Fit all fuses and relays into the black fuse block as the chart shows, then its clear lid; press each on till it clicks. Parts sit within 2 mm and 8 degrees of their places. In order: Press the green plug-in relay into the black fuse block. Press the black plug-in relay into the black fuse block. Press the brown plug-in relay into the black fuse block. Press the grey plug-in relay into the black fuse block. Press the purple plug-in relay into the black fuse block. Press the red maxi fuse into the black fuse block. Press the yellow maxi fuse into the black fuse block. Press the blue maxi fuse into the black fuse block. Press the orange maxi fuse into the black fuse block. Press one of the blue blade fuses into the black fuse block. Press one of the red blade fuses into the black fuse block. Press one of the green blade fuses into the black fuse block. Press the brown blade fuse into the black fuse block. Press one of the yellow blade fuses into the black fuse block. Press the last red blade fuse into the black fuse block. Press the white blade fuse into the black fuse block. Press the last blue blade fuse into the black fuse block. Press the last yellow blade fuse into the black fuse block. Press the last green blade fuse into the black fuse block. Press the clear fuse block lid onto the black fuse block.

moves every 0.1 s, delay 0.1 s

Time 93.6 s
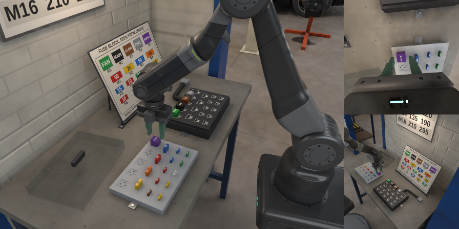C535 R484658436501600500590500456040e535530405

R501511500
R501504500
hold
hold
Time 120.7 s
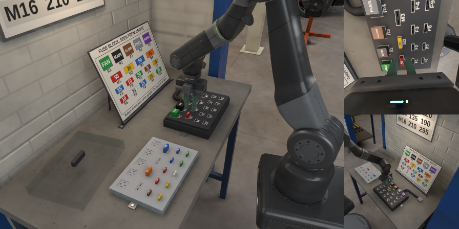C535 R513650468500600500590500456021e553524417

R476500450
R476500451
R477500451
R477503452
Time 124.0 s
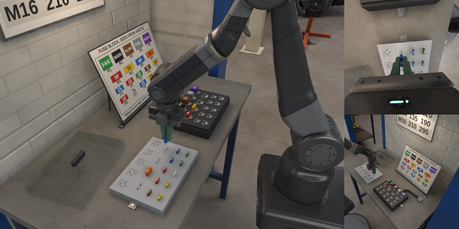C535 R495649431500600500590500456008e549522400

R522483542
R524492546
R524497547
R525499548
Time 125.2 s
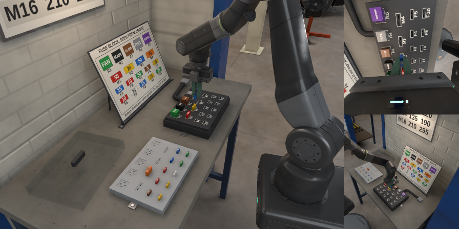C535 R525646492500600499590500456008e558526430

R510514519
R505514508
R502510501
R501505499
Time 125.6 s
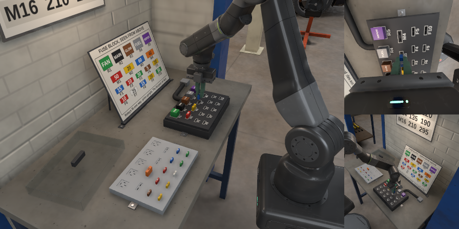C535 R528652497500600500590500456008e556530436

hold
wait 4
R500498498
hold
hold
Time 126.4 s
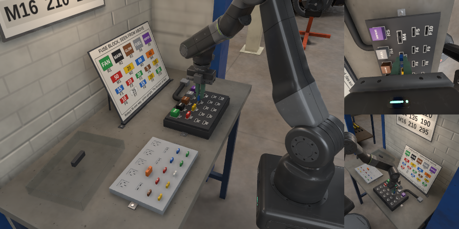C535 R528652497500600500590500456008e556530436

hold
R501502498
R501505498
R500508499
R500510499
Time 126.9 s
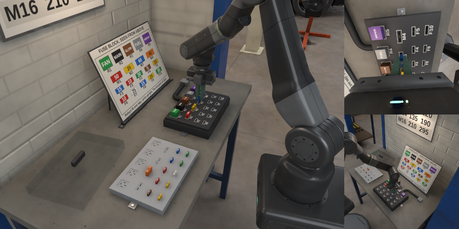C535 R528654497500600500590500456008e555531437

R501512499
R501514499
R501513499
R501508498
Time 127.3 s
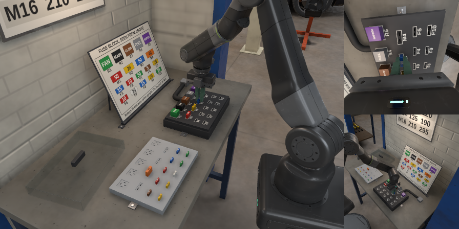C535 R528657497499600500590501456008e554532438

R501503498
R501499498
R501497498
hold
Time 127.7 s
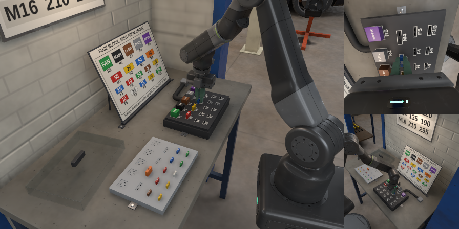C535 R528657497500600500590500456008e555532438

hold
R501497498500500500513
hold
hold
hold
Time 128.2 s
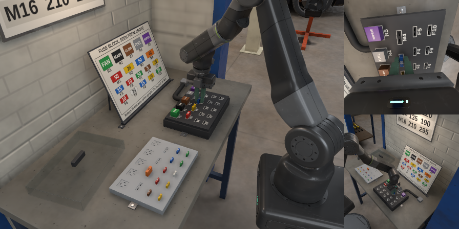C535 R528656497500600500590500456021e555531437

hold
R500500500
R499495498
R498485495
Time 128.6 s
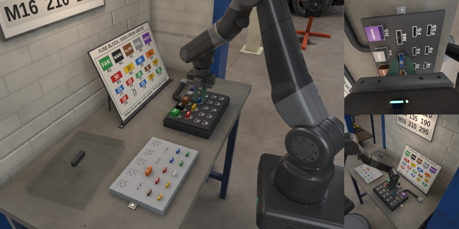C535 R528656497500600500590500456021e555531437

R493481484
R486487468
R479494456
R477497452
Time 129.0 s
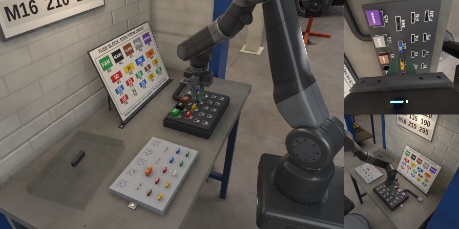C535 R522650485500600500590500456021e555527428

R477499451
R477499451
R476499451
R476499452
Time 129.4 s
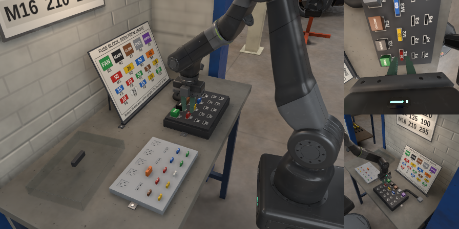C535 R510650461500600500590500456021e553523416

R477500452
R477499452
R477499451
R477500451
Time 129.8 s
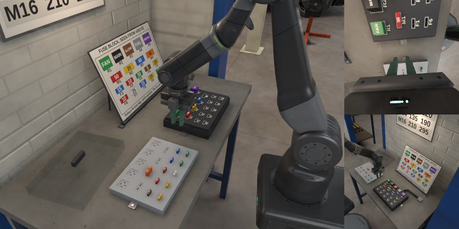C535 R501650442500600501590500456021e550522405

R477500452
R477499452
R476500452
R476501452
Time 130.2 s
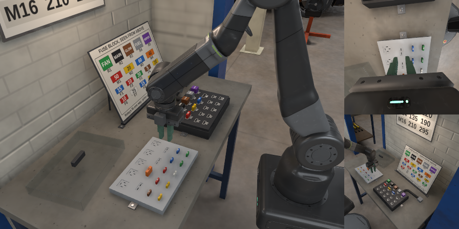C535 R490650421500600501590500456021e547523396

R477504454
R479508457
R483514466
R490522479
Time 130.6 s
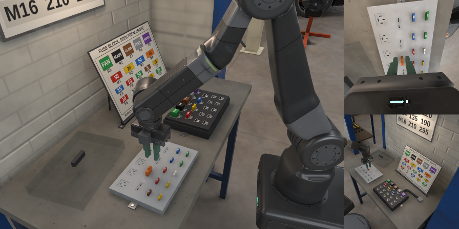C535 R481654403500600501590500456021e540526387

R496523490
R499519497
R501512500
hold
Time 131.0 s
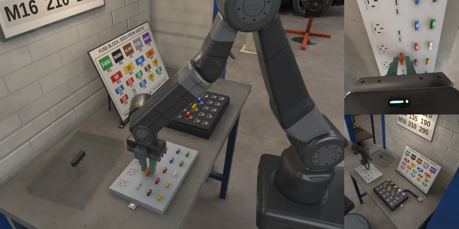C535 R480663400500600500590500456021e534530386

hold
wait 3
R501500501
hold
R501499501
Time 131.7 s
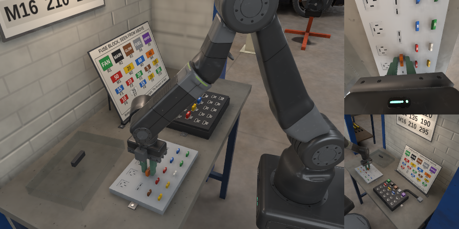C535 R480663401500600500590500456021e533530386

hold
hold
R502499500500500500479
hold
R501500500
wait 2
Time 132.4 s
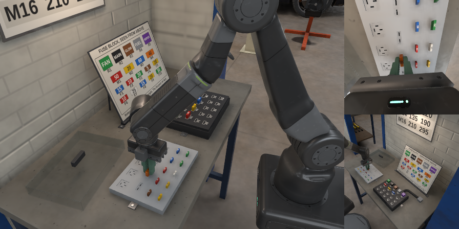C535 R480663401500600500590500456008e533530386

hold
R501498500
R501488500
R502477501
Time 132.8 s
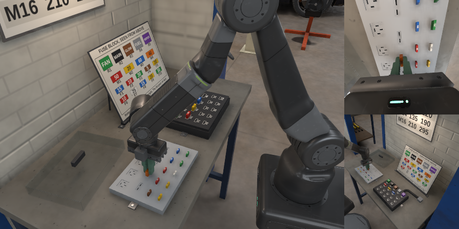C535 R480661401500600500590500456008e535529386

R504469504
R506467511
R512471524
R518477537
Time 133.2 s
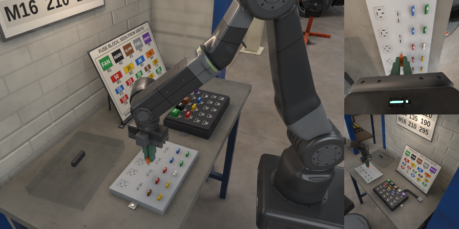C535 R483648406500600500590500456008e545523389

R523487544
R525495547
R525499548
R524499548
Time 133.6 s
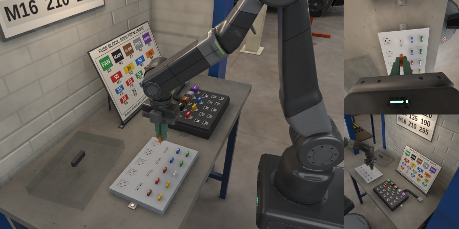C535 R494644429500600499590500456008e551520397

R524499547
R525500547
R525500547
R525500547
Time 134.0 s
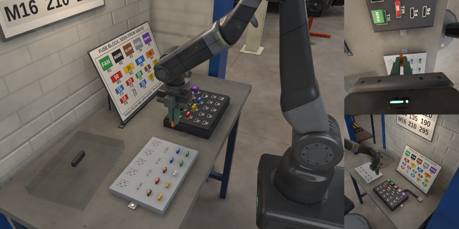C535 R503644447500600499590500456008e554520406

R524499547
R524499547
R524500547
R524500547
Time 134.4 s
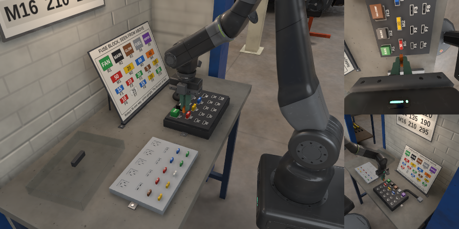C535 R513644468500600499590500456008e556522416

R525500547
R525500547
R524499547
R524500546
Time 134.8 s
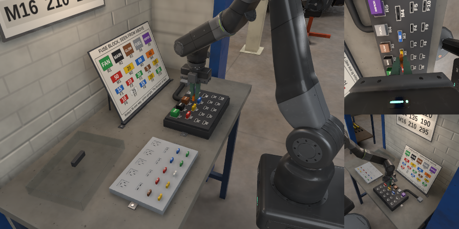C535 R524644489500600499590500456008e558525428

R523502544
R521504540
R517509532
R513513524
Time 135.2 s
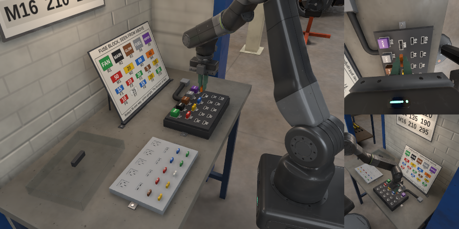C535 R532647507500600499590500456008e559531439

R507514513
R503513504
R501507499
hold
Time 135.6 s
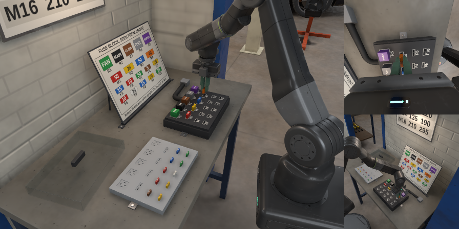C535 R534652511500600500590500456008e558534444

R500499499
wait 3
R501499498
R500499497
hold
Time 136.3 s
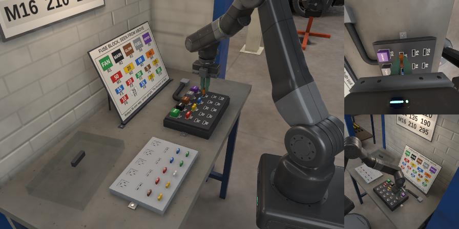C535 R534652510500600500590500456008e558534444

hold
R501499499
hold
R501500499
R501502499
R501506499
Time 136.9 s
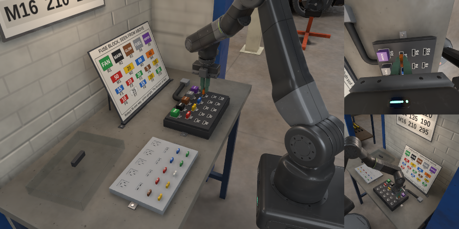C535 R534653510500600500590500456008e558534444

R500509499
R500511499
R500514499
R500514499
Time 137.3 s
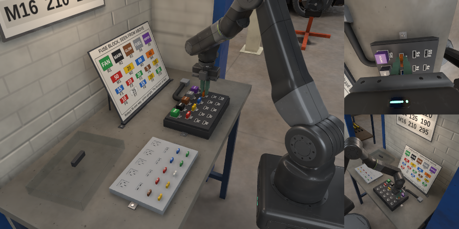C535 R534656510500600500590500456008e557536446

hold
R500506498
R500501498
R500498498
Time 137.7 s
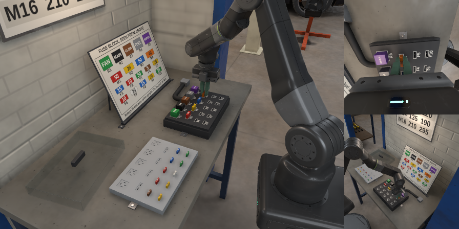C535 R534657510500600500590500456008e557536446

hold
hold
R500498498500500500513
hold
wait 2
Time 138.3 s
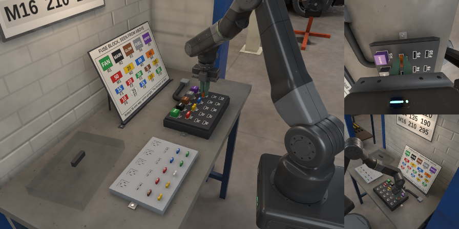C535 R534657510500600500590500456021e557536445

R501498499
hold
R500494498
R499485495
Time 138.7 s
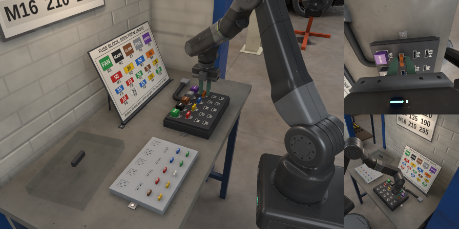C535 R534656510500600500590500456021e557535445

R496482485
R490487469
R484494457
R482497452
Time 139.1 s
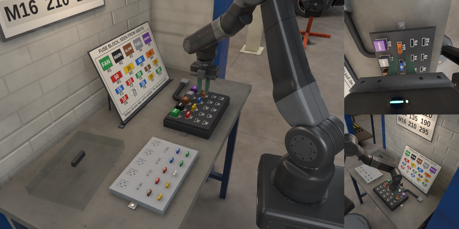C535 R530650498500600500590500456021e558529436

R482498451500500500496
R483499451
R483499451
R482499451
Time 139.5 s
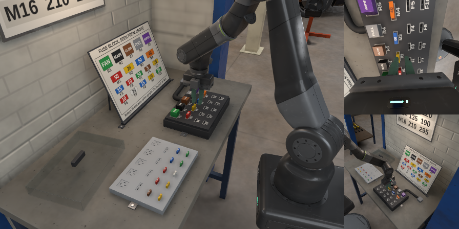C535 R522650477501600500590500456017e556524423

R482499451
R483500451
R483500451
R482499451
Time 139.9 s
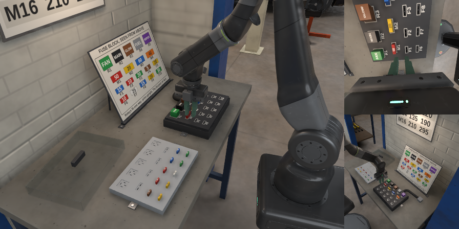C535 R514650456501600501590500456017e555521412

R482499451
R483500451
R483500452499500501500
R482501452
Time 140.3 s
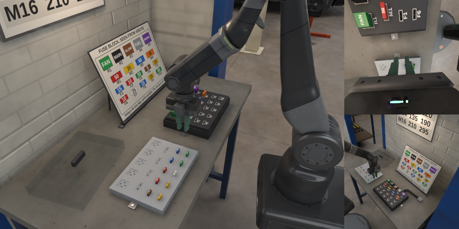C535 R506650435500600501590500456017e554520401

R483505454
R484511457
R488517466
R492522479
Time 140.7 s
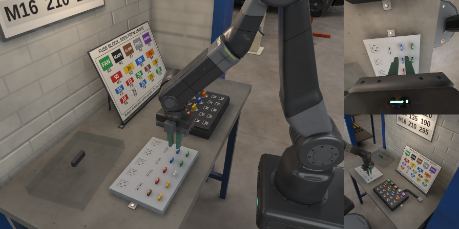C535 R499655417500600501590500456017e549521394

R496522490
R499518496
R501511499
R501504500
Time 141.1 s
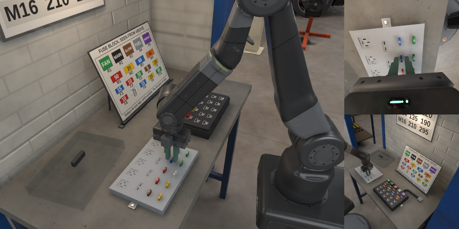C535 R498663414500600500590500456017e542525393

hold
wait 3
R501500501
hold
hold
